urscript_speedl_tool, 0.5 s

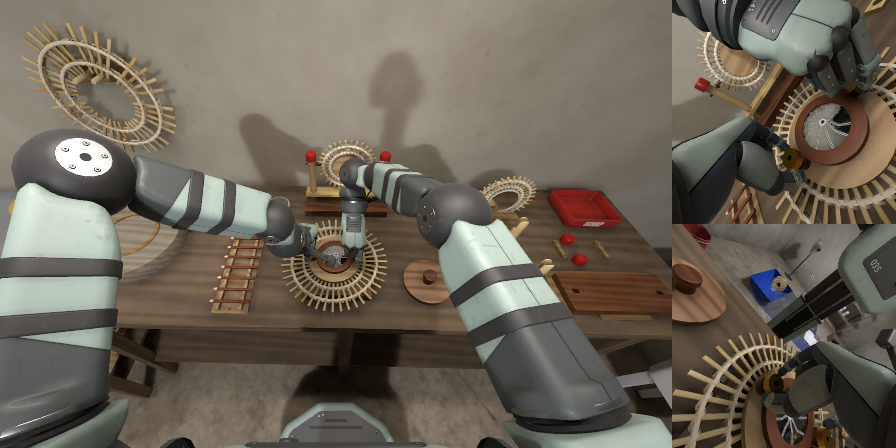R 52 568 371, 0 100 0, -4 0 -100, 18, tips 13 18 105, 13 59 105, 6 38 53, -8 35 48. L -62 570 378, 0 100 -1, -18 -1 -98, 18, tips 11 -18 104, 12 -60 105, 6 -37 55, -8 -35 49. Base. Head 0 50. Camera 649, 0 77 63, 100 0 0

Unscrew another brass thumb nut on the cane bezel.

speedl(in_tool([0.001, 0.000, 0.001, 0.01, 0.01, 1.86]), a=5) # right
rq_move(195) # right
set_thumb([0.000, -0.002, 0.000]) # right
set_index([0.000, 0.005, 0.000]) # right
set_middle([-0.002, -0.002, 0.016]) # right
set_ring([0.000, -0.002, 0.013]) # right
speedl(in_tool([0.002, -0.001, 0.002, 0.00, 0.01, 1.83]), a=5) # left
rq_move(195) # left
set_thumb([0.002, -0.001, 0.000]) # left
set_index([0.000, -0.002, 0.000]) # left
set_middle([-0.002, 0.001, 0.008]) # left
set_ring([0.000, 0.000, 0.006]) # left
set_base([0.000, 0.000, 0.000])
set_head([0.00, 0.00])
